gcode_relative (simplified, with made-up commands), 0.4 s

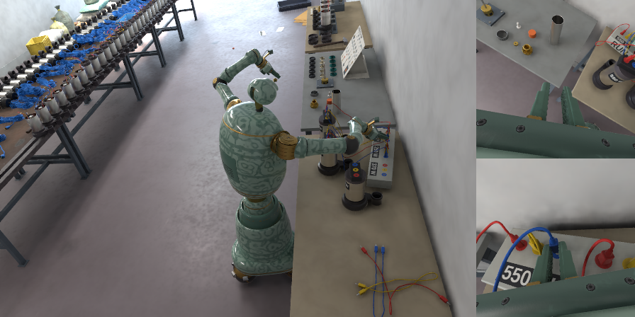R 746 -262 90, 73 -38 -56, -46 -89 1, 12. L 455 346 387, 60 -22 -77, -34 -94 1, 20. Base. Camera -682 -1455 1428, 31 73 -61, 85 -50 -17

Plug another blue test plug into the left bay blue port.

T1 G91 G1 X0.4 Y-0.2 Z-5.4 A-0.8 B-1.9 C0.0 S0.0
